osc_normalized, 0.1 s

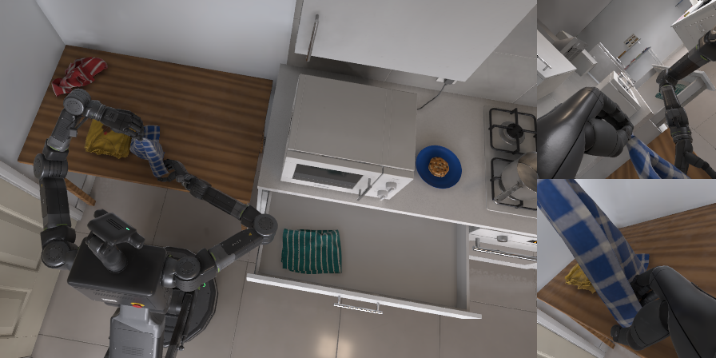R 470 7 875, -16 87 -47, 98 18 0, 38, tips 15 20 125, 21 72 126, 4 73 126, -13 73 122, -28 75 109. L 491 32 1165, -7 -50 -86, 19 84 -50, 0, tips 15 -51 119, 17 -57 125, 3 -53 124, -12 -49 122, -27 -52 109. Base. Camera -52 -452 2441, 34 0 -94, 14 -99 5

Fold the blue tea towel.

[0.000, 0.000, 0.000, 0.000, 0.000, 0.000, 0.40, 0.000, 0.013, 0.000, 0.000, -0.008, -0.001, 0.000, -0.014, 0.000, 0.000, -0.014, 0.000, 0.000, -0.012, 0.000, 0.000, 0.000, 0.000, 0.000, 0.000, 0.000, 1.00, 0.000, 0.000, 0.000, 0.000, 0.000, 0.000, 0.000, 0.000, 0.000, 0.000, 0.000, 0.000, 0.000, 0.000, 0.000, 0.000, 0.000, 0.000]
